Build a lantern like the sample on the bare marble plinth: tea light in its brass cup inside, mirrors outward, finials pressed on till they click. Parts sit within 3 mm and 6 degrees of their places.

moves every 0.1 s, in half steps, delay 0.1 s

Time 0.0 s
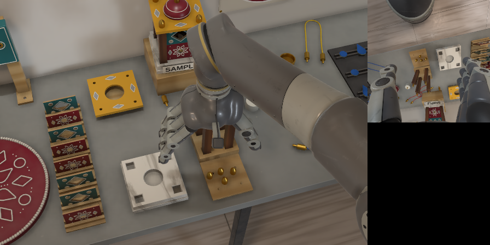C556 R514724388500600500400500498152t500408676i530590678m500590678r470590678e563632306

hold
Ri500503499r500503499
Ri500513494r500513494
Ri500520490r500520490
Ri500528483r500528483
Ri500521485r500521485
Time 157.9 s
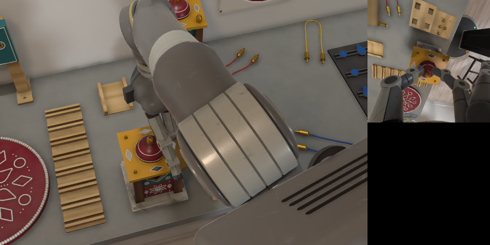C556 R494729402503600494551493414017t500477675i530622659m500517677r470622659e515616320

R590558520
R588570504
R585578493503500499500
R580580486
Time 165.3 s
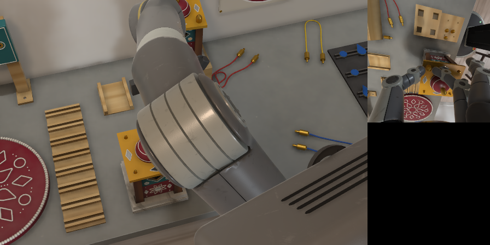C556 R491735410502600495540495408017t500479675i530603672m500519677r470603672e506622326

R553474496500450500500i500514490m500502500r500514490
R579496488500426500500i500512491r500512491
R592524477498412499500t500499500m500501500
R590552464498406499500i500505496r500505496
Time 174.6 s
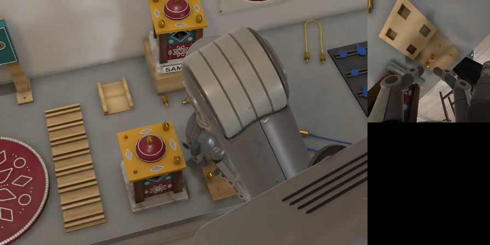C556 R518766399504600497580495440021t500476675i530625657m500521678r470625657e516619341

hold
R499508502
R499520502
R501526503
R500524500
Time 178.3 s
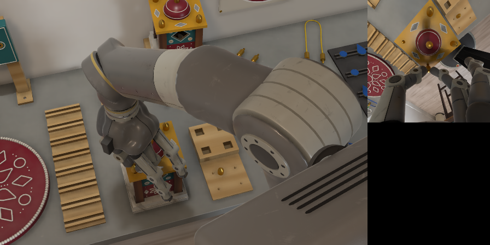C556 R477734382504600497587495451006t500484675i530594676m500513677r470594676e529611322

R499510502
R498514503
R499514502
R501514498
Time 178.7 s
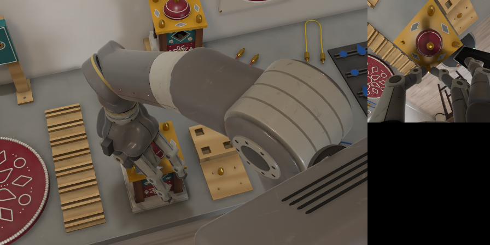C556 R476736382504600497587495451006t500484675i530594676m500513677r470594676e527612322

R501516498
R502518501
R502524501
R501526498t500514494m500476489
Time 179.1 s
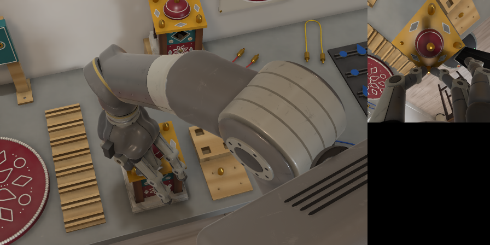C556 R476738383504600498587495451006t500485674i530594676m500515676r470594676e525612322

Rt500517493m500471487
R501516498t500518492m500469486
R501506498m500469485
R501498498
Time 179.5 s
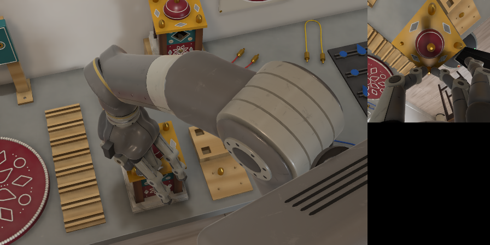C556 R476738382504600497587495451006t500485674i530594676m500514676r470594676e525613322

R501492498
R501490498
hold
hold
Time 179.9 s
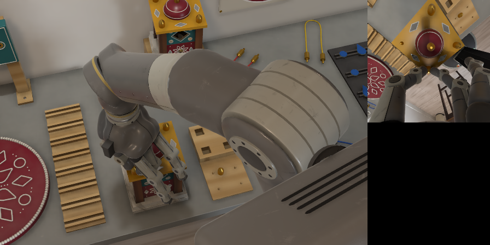C556 R476737382504600497587495451006t500484675i530594676m500514677r470594676e527612322

Rm500472486
R500502500t500509496m500486494
R500504500t500499500m500499500
R500504500t500498500m500501500
Rt500497500m500502500
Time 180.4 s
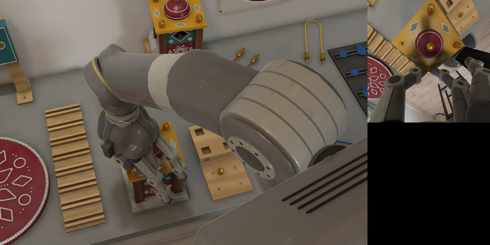C556 R476738382504600497587495451009t500483675i530594676m500515677r470594676e526612322

Rt500497500m500503500
Rt500497500i500504498m500503500r500504498
Ri500506498r500506498
Rt500497500i500517491m500503500r500517491
Ri500520489r500520488
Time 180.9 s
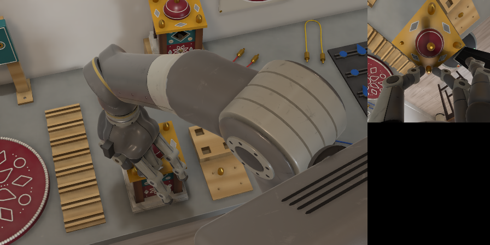C556 R476738382504600497587495451016t500479675i530599674m500519677r470599674e526612322

Rt500498501i500519488m500502501r500519488
R500498500i500513490r500512491
R500484500t500499501i500507494r500508494
R506468501500498500500i500505496m500501500r500503497
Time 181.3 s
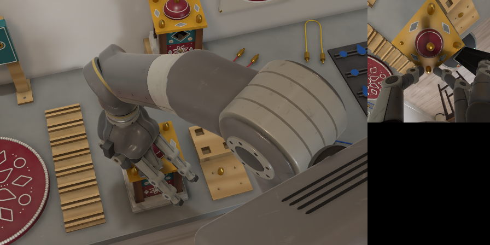C556 R476737382504600497587495451021t500477676i530620661m500521678r470620661e527612322

R530454504500492500500r500503497
R557450510500486500500r500505496
R586464522500484500500
R605486535499482497500
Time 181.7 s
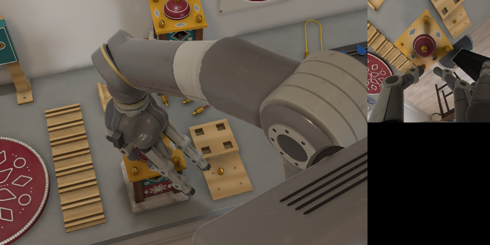C556 R488727385504600498591496459022t500476676i530624657m500522678r470622660e545608325

R603518546499482497500
R593548551498486499500
R585570549501490498500
R577584542501492498500
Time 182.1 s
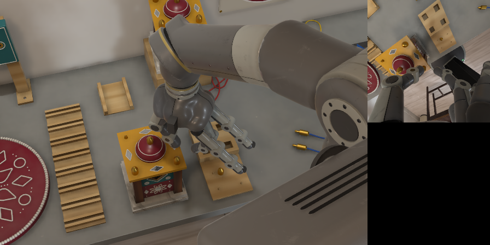C556 R507734394504600498595495469022t500477676i530625657m500522678r470623658e544609327

R568590535501494498500e394522527
R556594528501494498500
R542592520
R530584513503498499500
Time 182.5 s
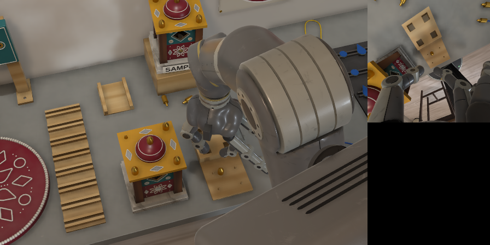C556 R521754401505600497596494474022t500477676i530625657m500522678r470623658e523615336

R516562505
R504540500502498501500
R501520498
hold
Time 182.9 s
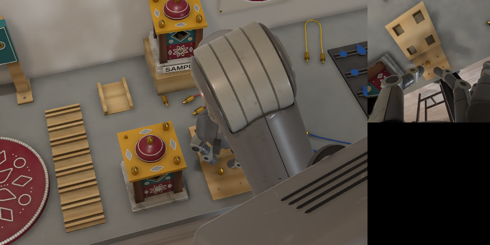C556 R524766402505600498597495475022t500477676i530625657m500522678r470623658e517619343

hold
hold
R499514502
R500524500
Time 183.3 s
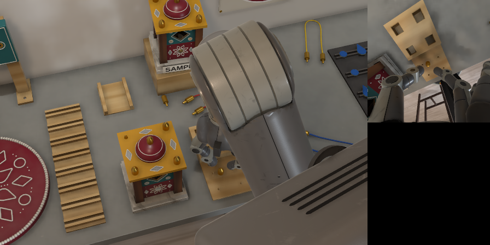C556 R524766402505600499597495475022t500477676i530625657m500522678r470623658e517619344

R500526500
R500522500
R502516501
R500508500t500505500m500496500
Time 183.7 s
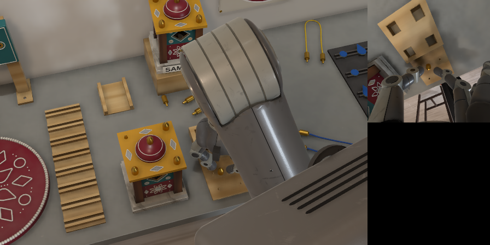C556 R524772402505600498597495475022t500477676i530625657m500522678r470623658e514622348

R500504500t500506500m500495500
R500504500t500506500m500495500
R500504500t500505500m500495500
Rt500502499m500499499
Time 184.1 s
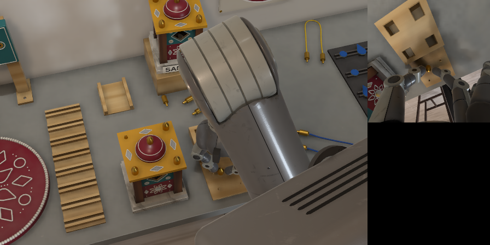C556 R524773403505600498597495475012t500482676i530625657m500517678r470623658e514622348

Rt500506498i500497502m500491497r500499500
Rt500512495i500494505m500483493r500496503
R501498498t500518492i500493506m500476489r500493505
R501484498i500492506r500494505
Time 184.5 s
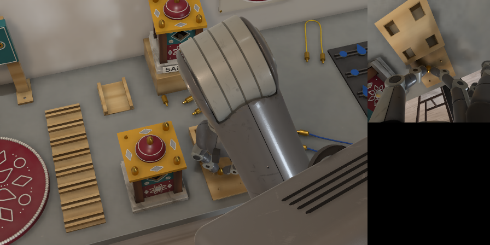C556 R524773403505600499597495475007t500483676i530621660m500513677r470617664e514622348

R500464500i500492506m500479490r500496503
R492432502500496500500t500514494i500492506m500483493r500497502
R479406504500488500500t500511496i500492505m500487495r500497502
R462394506500480500500t500513495i500492505m500485494r500497502
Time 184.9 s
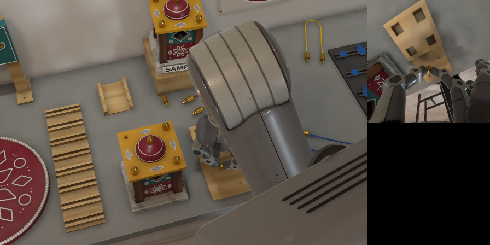C556 R522762403504600499597495478006t500484676i530611668m500513677r470610669e522616338

R446394510501474498500i500492505m500483493r500497502
R430400513499464497500i500492505
R419410513498454499500t500511495i500493504m500484493
R405424512498446499500t500511496i500496502m500485494
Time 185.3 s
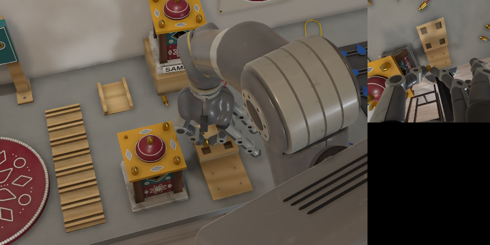C556 R510739405505600501600495501006t500484675i530601674m500514678r470607671e533611329

R395440511498438499500t500510496i500498501m500486494
R383464506498428499500i500498501
R382490501500426500500m500487494
R396514493499434502500t500509496
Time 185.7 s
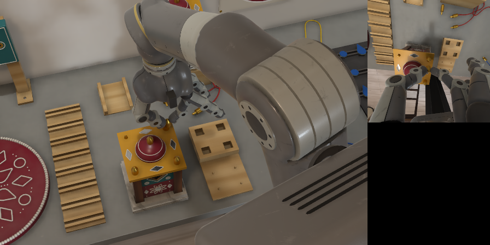C556 R486728406505600503587494549006t500484676i530598675m500514678r470607671e525613330

R418526485499446502500
R450524487499460502500
R474516492501474503500t500511496i500499500m500485494
R492508498501488503500m500484493
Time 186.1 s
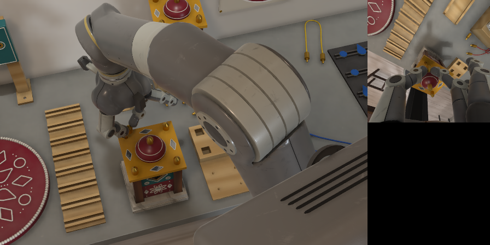C556 R471733404504600504563494578007t500484675i530597676m500514678r470607671e518616331

Ri500499500
Rt500509496i500498501m500487494
R500500500t500505498m500492497
R500502500t500504498i500500499m500494498
R498506499i500502499r500501499
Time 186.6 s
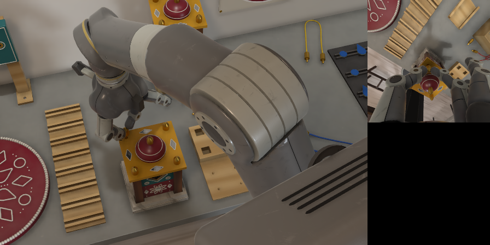C556 R470734404503600504560495580007t500484676i530594676m500515678r470607671e518616331

R499510497t500505498i500503498
R501512498i500502499m500493497
R500514500r500497501
R500516500r500496502
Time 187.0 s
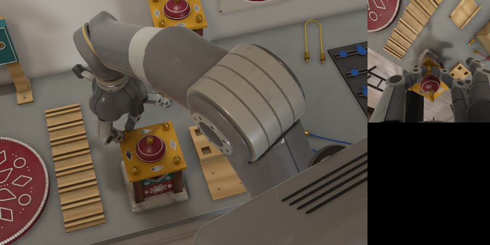C556 R470736403503600504560495579008t500484676i530597675m500515678r470607670e517617332

R500516500i500499501m500492497r500495503
R503518499t500506498m500491497r500494503
R503524499t500509497m500486495
R500524500t500511496m500482493
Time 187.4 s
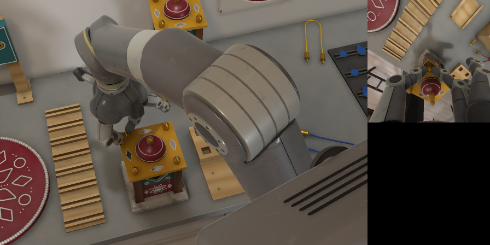C556 R470738403502600504561495579008t500485675i530596676m500516677r470600674e516617332

R503520499t500513495i500499500m500478491r500497501
R503512499t500515493m500474488r500497501
R502502501t500518492i500499500m500471486r500497501
R500494500m500471486
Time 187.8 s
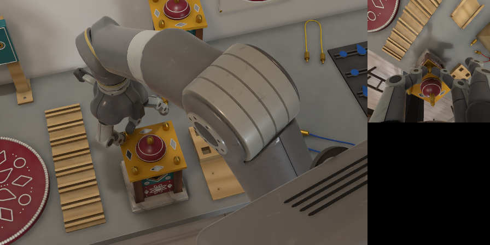C556 R470738403502600504561495579007t500485675i530595676m500515677r470596676e516617332

R501488498m500471486
R501488498t500514495i500499501m500478491r500498501
Rt500508497i500498501m500487495r500497501
R499496502t500509496m500485494r500499501
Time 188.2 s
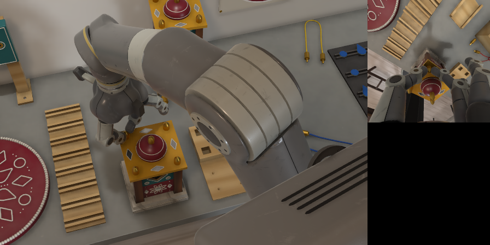C556 R470737403503600504560495579007t500485675i530595676m500515678r470594676e517617332

Rt500511496i500499500m500483493
Rt500512495i500501500m500482492r500501500
R500500500500498500500t500506498i500501500m500491497
R500504500t500499500m500500501r500499500
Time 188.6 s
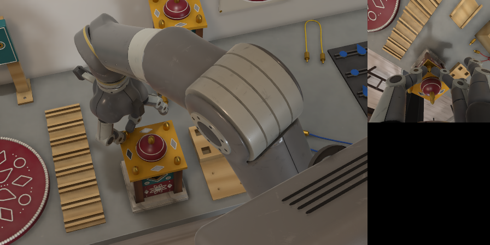C556 R470737403503600504560495580007t500485675i530594677m500516678r470594677e517617332

R500506500t500498500i500499500m500501500
Rt500497500m500502499
Rt500496500m500504499
Rt500494500i500509496m500505500r500509496
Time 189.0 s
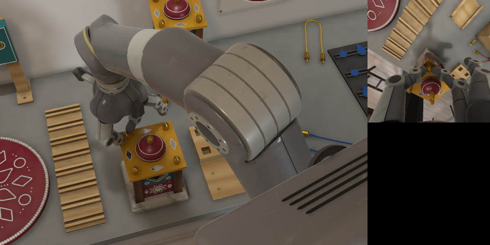C556 R470737403503600504560495580013t500482676i530593677m500518678r470593677e517617332

Ri500517491m500503500r500519490
Rt500496500i500517491r500523487
R500494500i500516490r500518488
R500482500i500515489r500513490
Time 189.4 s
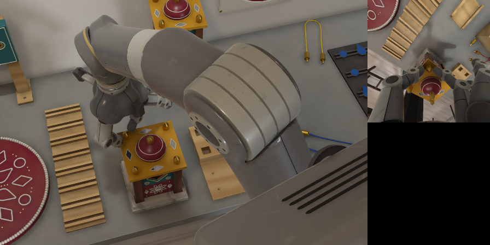C556 R470737403503600504560495580021t500477676i530612667m500521678r470616665e517617332

R508464493t500492500i500512491m500508500r500508493
R523446483t500489500i500508493m500512500r500506495
R543436469497500501500t500493500m500507500
R559432458495500504500t500489500m500511500
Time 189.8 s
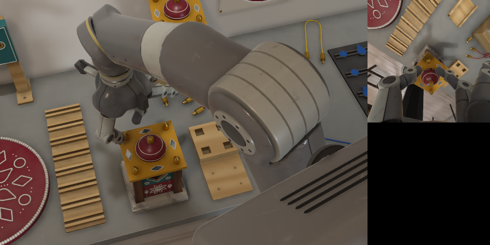C556 R475726400502600504560496580038t500469676i530621660m500530678r470625657e529612328

R567432451495500504500t500489500m500511500
R570432446495500501500i500503497m500509500
R562438448t500494500i500503497
R550448457i500503497
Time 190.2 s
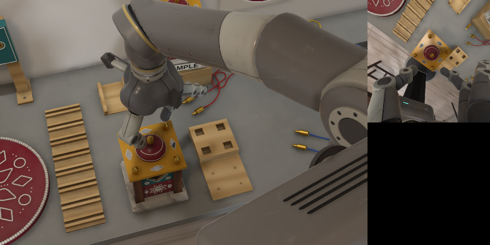C556 R490711388499600502560499580058t500459676i530618663m500540678r470625657e558608324

R538462466497500498500i500506494e574506496
R526476478
R513486489
hold
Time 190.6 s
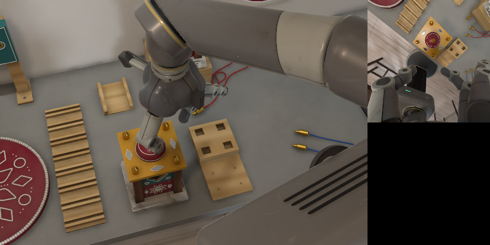C556 R496705383499600500560500580059t500458676i530618662m500540678r470625657e570609323

hold
hold
hold
hold
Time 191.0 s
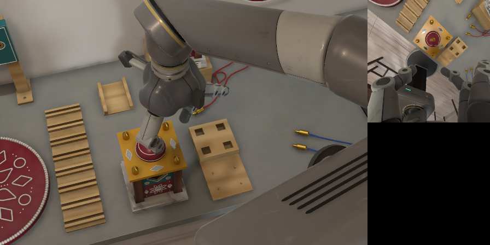C556 R496705383500600500560500580059t500457676i530619662m500540678r470625657e570609323

hold
hold
hold
hold
